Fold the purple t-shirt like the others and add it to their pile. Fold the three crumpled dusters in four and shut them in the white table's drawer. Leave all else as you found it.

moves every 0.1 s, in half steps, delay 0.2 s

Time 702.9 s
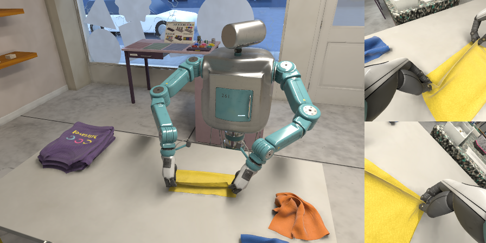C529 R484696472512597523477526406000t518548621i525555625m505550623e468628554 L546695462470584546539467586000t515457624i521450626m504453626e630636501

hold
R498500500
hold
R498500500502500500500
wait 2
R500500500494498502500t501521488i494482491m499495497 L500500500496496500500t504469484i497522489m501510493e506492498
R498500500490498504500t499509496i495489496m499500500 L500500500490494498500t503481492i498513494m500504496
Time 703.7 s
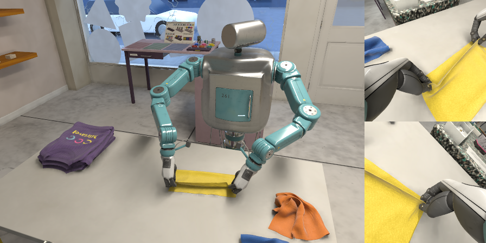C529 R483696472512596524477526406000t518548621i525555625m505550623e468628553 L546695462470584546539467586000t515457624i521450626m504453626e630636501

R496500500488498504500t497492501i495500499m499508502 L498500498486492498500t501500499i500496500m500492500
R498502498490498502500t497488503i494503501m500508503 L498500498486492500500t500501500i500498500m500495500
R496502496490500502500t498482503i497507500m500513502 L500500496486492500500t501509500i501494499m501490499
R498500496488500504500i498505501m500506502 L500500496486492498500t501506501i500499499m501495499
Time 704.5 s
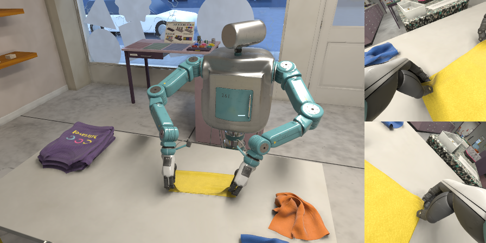C529 R482696470507599509478511403019t515529624i521563625m504563625e464628558 L546696460468591527529482594009t515465624i521442625m505441625e634635501

R500500492488500504500t500496500i500505500m500505500 L498500494486492498500t500507500i500492500m500492500
R498502492490500504500t500498500i500502500m500502500 L496500492486494498500t500501500i500498500m500499500
R496502488492500504500t500497500i500503500m500503500 L496500486488496496500t500506500i500494500m500494500e488496498
R497502484492498504500i500502500 L495500482490496494500t500502500i500498500m500498500
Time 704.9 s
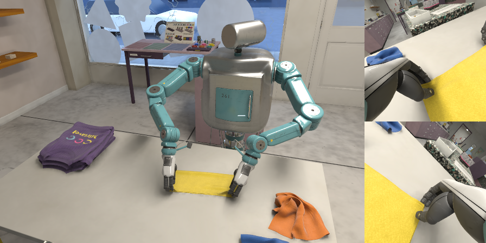C529 R482696468504600501478502402027t515526624i521567625m504568625e463629559 L545696458468594515524493597021t515471624i521435625m504435626e634636502

R499500482492498504500t500498500 L493500478490496494500t500505500i500496500m500495500
R499500480494498504500t500498500i500502500m500501500 L493502478490496492500t500502500i500499500m500499500
R497500480494500504500 L495502476490498492500t500503500i500497500m500498500
R497500482494500504500m500501500 L495500478492498492500t500502500m500498500
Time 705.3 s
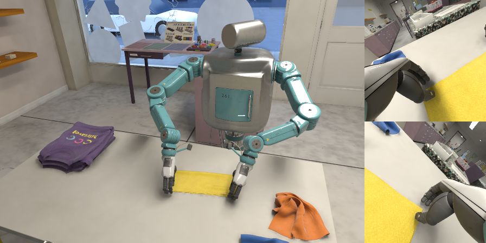C529 R481697465501600496479496402031t515524624i521570625m504570625e464630558 L544696454472596507521499598029t515475624i521431625m504431626e629635501

R494498486494500504500t500499500 L497498478492496492500t500502500
R490494492494498502500t500498500i500502500m500502500 L499494482492498492500t500502500i500498500m500498500
R482484505498490502500 L504486488492510492500t500502500
R475474517502482500500t500497500i500502500m500502500 L512478492494520490500t500502500i500498500m500498500
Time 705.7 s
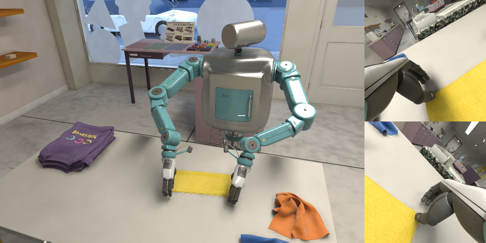C529 R480696461499600492480491402033t515523624i521571625m504571625e466630557 L544696449478597501519504598033t515477624i521429625m504429626e625634501

R471466529504480500500m500502500 L518472497498526488500t500502500i500498500
R467464535506480500500t500497500i500502500m500502500 L518468499498526488500t500502500i500498500m500498500
R465462537506480500500m500502500 L518468501498526490500t500502500i500498500m500498500
R467462535506480498500t500498500i500503500m500502500 L520468501498526490500t500502500i500498500e520464491
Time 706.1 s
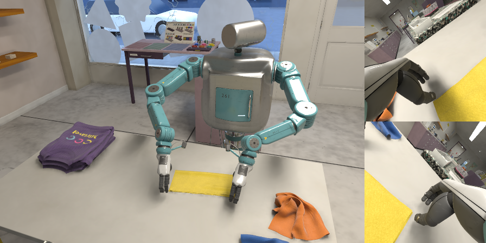C529 R475691466499600493492492401038t515520624i521573625m504573625e458626563 L547691447485599500534505594038t515479624i521427626m504427626e628630499

R467462535506478498500i500502500 L520468499498526488500t500503500i500498500m500498500e518464493
R467462537506478500500t500498500i500502500m500502500 L520468499498526488500
R465462537506480500500m500502500 L520468501498526488500t500503500i500498500m500498500
R469466533506482500500 L518470501498526490500
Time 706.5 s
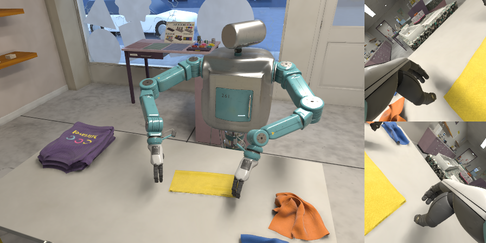C529 R467683473500600496507496400043t515518624i521576625m504576625e451621570 L551684447494600500551503586042t515482624i521424626m504425626e633623498

R481478521504488500500 L510480500500516494500
hold
hold
L500500500500500500500
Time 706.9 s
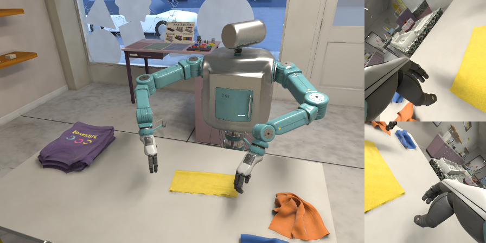C529 R463677479500600499518499402045t515517624i521577625m504577626e449619574 L554679447500600500563500577046t514484624i521423626m504423626e635620498

R502502500502498500500m500499500 L500500500t501500500
R512506502502488500500
R524512505500476500500t501501500e504504494
R532514505500470500500t501505500i500497500m500499500e506506492
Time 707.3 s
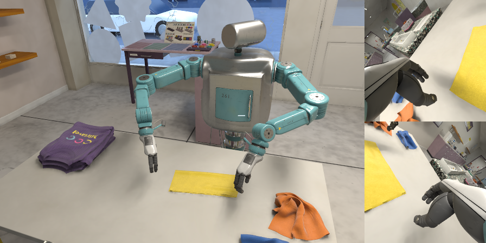C529 R463677479500600500519500402045t515517624i521577625m504577626e449619573 L554679447500600500563500577046t515484624i521423626m504423626e635620498

R534514505500468500500t500502500i500498500m500498500e506510492
R534516507500468500500t500505500i500496500m500497500e508514490
R532516507500468498500t500500501i500499500m500498500e508514490
R532514507500470498500t500499500
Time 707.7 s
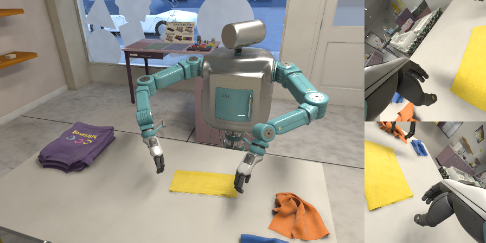C529 R470680481500600500541500409041t515520624i521575625m504575625e450621572 L554680447500600500563500577046t515484624i521423626m504423626e635620498

R532516505500470500500t500499500i500499500m500499500
R532514505500468500500
R532514507500468500500i501500500
R532514505500470500500t500505500i500498500m500498500
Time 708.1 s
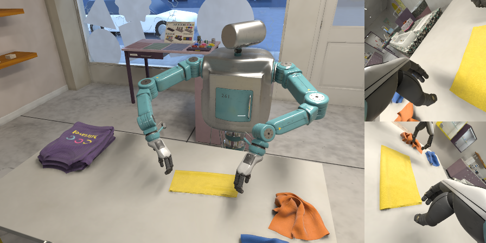C529 R476683482500600500561500421039t515520624i521573625m504574625e453624569 L554679447500600500563500577046t515484624i521423626m504423626e635620497

R528516505500470500500t500501500i500499500m500499500
R524516503500470500500
R520516503500472498500t500499500
R518516503500474498500
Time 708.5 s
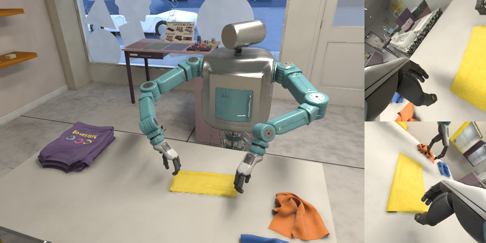C529 R482686483500600500576500435035t515522624i521572625m504572625e455627566 L554679447500600500563500577046t515484624i521423626m504423626e635620497

R516516501500474498500
R516516499500474500500
R514516498500474500500
R514516500500472498500
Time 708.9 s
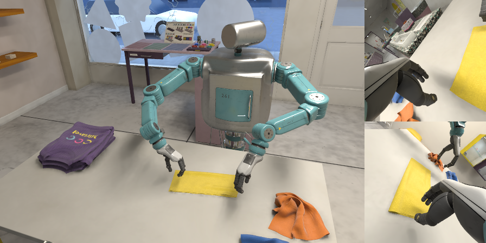C529 R486689483501600500587499451036t515521624i521572625m504572625e460630562 L554679447500600500563500577046t515484624i521423626m504423626e635620497

R512516500500474498500
R508516500500484500500
R504516500
R502516500
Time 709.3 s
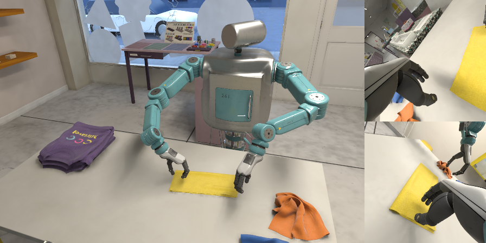C529 R489693483502600500595498470036t515521624i521572625m504572625e467632556 L554679447500600500563500577046t515484624i521423626m504423626e635620497

R500516498
R500514500
R500512500
R500510500
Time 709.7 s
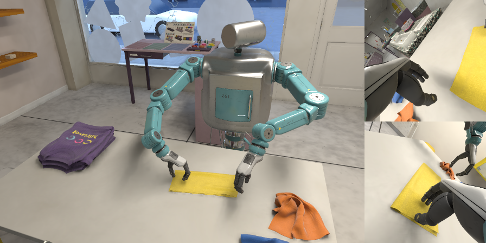C529 R490696483502600500596498472036t515521624i521572625m504572625e469633555 L554679447500600500563500577046t515484624i521423626m504423626e635620497

R500510500
hold
hold
hold
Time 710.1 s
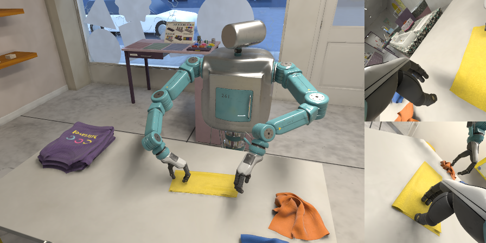C529 R490698483502600500596498472036t515521624i521572625m504572625e470634554 L554679447500600500563500577046t515484624i521423626m504423626e635620498

R502504500t500502500i500499500m500499500
Rt501511498i500493499m500496499
R504504498t502524493i499485496m500492497
R504504498t503534487i499478493m501488496
R504502498t503527489i499482494m501489497
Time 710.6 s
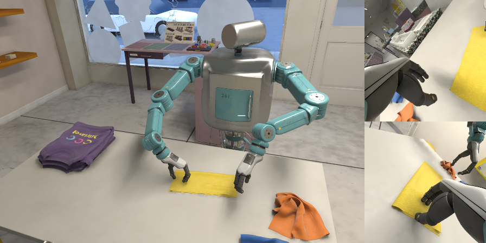C529 R490699483502600500596498472021t516531623i521565624m504568624e470634554 L554679447500600500563500577046t515484624i521423626m504423626e635620497

R504500500t502516494m500492498
Ri500488496m500495499
R502502498t502515494i500486495m500495499
R504502498t502513494i500486495
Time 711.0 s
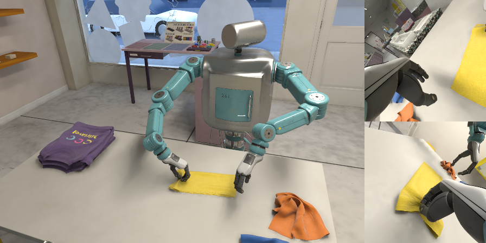C529 R491699483502600500596498472000t517545619i520559623m504558622e471634554 L554679447500600500563500577046t515484624i521423626m504423626e635620497

Rt501514494i499485495m500495499
R502502498t501513494
R504502498t501516493i500484494m500495499
Rt502518492i500482493m500494499
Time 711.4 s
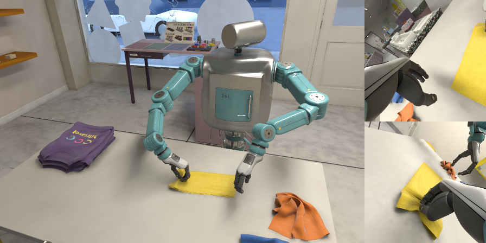C529 R492698482502600500596498472000t517545620i520558624m504556622e471634554 L554679447500600500563500577046t515484624i521423626m504423626e635620497

R504504498t502519491m500494498
R504502498t502520490i498481492m500493498
R504502498t502521489i499480491
R504504498i501479491
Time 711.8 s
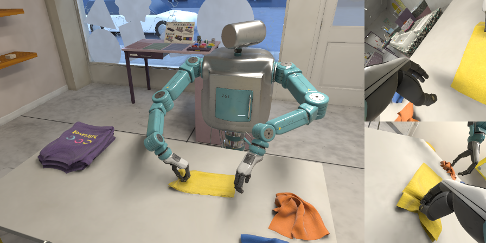C529 R492698482502600500596498472000t516545620i519558624m504554623e471634554 L554679447500600500563500577046t515484624i521423626m504423626e635620498

R506504498t504522489m501494497
hold
Rm501494497
Rt504523489
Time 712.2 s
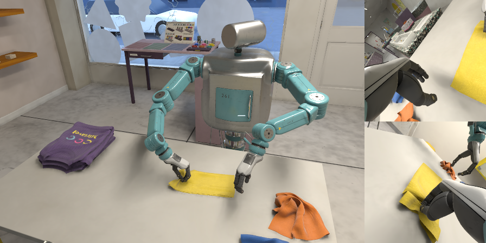C529 R493698482502600500596498472000t515545620i516557624m503553623e471634553 L554679447500600500563500577046t515484624i521423626m504423626e635620497

Rm501493497
Ri503478491
Rt504523488
Ri501477490m501492496
Rt503524488m501492497
hold
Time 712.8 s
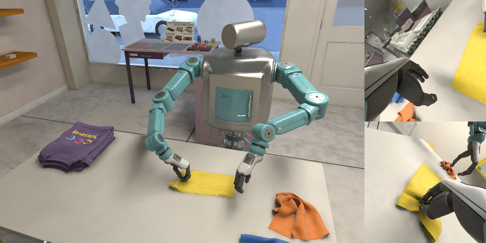C529 R493698482502600500596498472000t517546621i524556625m504552623e472634553 L554679447500600500563500577046t515484624i521423626m504423626e635620497

Rt502524487
Rt502525487i495478490
R502498500m500492496
R504494500500500502500e494490502
R506490500500498502500i496476489
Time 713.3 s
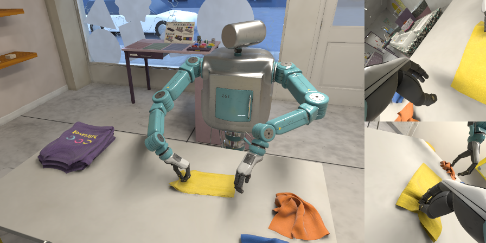C529 R493698482502600500596498472000t517546622i523556626m504551624e471634553 L554679447500600500563500577046t515484624i521423626m504423626e635620498

R506486500500498502500t502526486
R506484498m502492496
R506482498500498502500i497476488
R512478498
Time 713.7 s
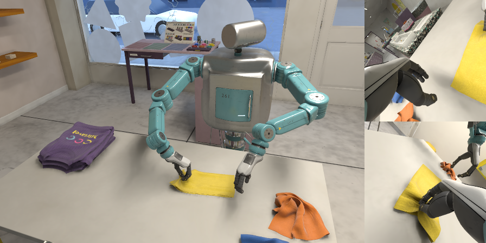C529 R494695482500600500596499473000t517546622i522556626m503551624e470632554 L554679447500600500563500577046t515484624i521423626m504423626e635620498

R516476499
R518472497
R520470497502498500500
R520470497
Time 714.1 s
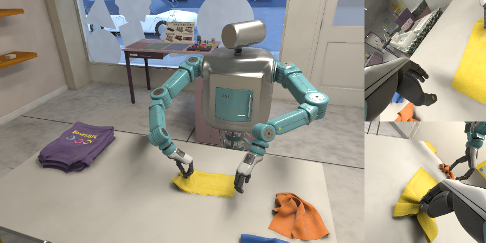C529 R497690481500600500596500474000t517547622i522556626m505551624e469630553 L554679447500600500563500577046t515484624i521423626m504423626e635620498

R520474497500498498500
R512484496
hold
hold
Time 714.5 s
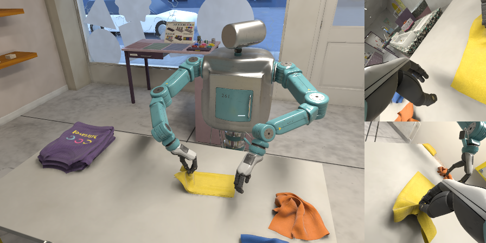C529 R501685480500600500597500475000t517547622i522556626m505551624e470628553 L554679447500600500563500577046t515484624i521423626m504423626e635620498

hold
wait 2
R510490498500500504500
R520482497502498508500
R524478495502498508500
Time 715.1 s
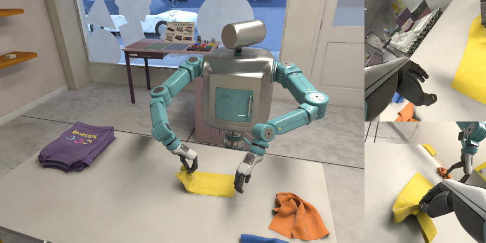C529 R501685480500600500597500475000t517547622i522556626m505551624e470628552 L554679447500600500563500577046t515484624i521423626m504423626e635620498

R524478495502498508500
R526478495502498508500
R526482497502498508500e512478486
R526488497502498508500
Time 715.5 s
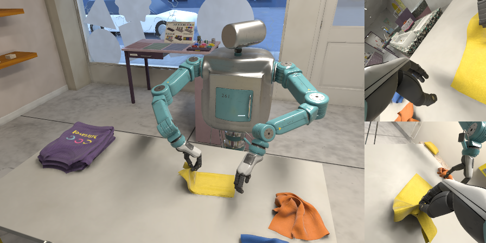C529 R506681479495600501597506476000t517547622i522556626m505551624e471625550 L554679447500600500563500577046t515484624i521423626m504423626e635620498

R530492495504498510500
R530494493504500510500
R530496493502500512500
R530498495502498512500
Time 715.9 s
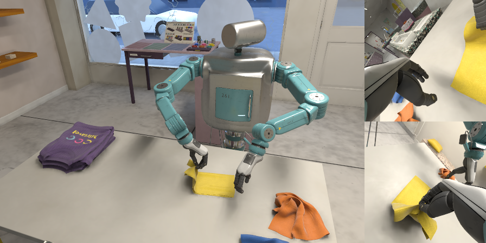C529 R512678478487599503597513478000t517547622i522556626m505551624e476620546 L554679447500600500563500577046t515484624i521423626m504423626e635620498

R530500495502498510500
R528506495502498510500
R526512495502498510500
R526514495502500508500
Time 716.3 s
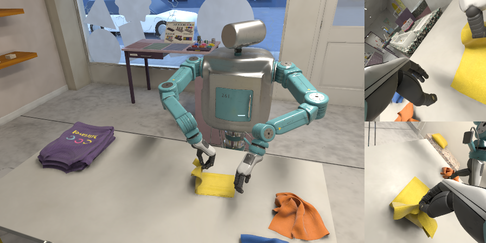C529 R518677477479598505595522479000t517547622i522556626m505551624e482619543 L554679447500600500563500577046t515484624i521423626m504423626e635620498

R526516497502500508500
R524516497502498508500
R524516497502498508500
R524518495502498510500
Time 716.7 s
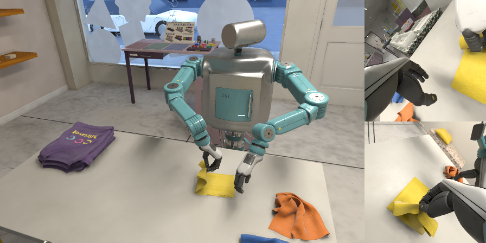C529 R523680476472596506594528480000t517547622i522556626m505551624e489619540 L554679447500600500563500577046t515484624i521423626m504423626e635620498

R526520495502498510500
R526520495502500508500
R524520495502500508500
R524522495500500508500
